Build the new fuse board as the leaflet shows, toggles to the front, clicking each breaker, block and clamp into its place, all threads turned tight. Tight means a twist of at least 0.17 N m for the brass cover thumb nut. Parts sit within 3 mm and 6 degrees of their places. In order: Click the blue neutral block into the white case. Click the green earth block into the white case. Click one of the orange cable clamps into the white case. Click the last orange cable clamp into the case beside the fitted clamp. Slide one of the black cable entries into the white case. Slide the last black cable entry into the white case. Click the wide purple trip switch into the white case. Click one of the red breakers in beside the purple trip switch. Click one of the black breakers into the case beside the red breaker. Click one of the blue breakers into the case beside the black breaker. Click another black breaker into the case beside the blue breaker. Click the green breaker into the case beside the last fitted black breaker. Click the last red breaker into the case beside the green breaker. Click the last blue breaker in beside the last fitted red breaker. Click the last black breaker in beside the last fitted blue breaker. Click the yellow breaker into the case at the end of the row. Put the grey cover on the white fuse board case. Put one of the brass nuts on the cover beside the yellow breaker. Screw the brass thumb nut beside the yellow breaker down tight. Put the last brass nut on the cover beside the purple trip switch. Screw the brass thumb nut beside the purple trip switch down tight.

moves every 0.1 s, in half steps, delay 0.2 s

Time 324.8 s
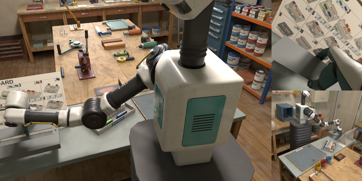C532 R369672455504599490466510594066t515507625i523588626m506588625r490543556l478542551e456632427

R578488541501470502500
R579490542501468502500
R581492541503468500500
R581490541503470500500
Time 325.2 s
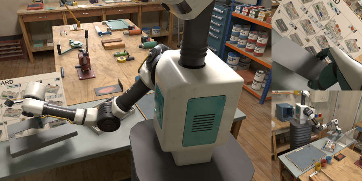C532 R383668462503600493450508586066t514507625i523588626m506588625r490543556l478542551e468643436

R578492541501470502500
R573492537501472502500
R561492530501476502500
R543492519500484500500t503532495m500482497
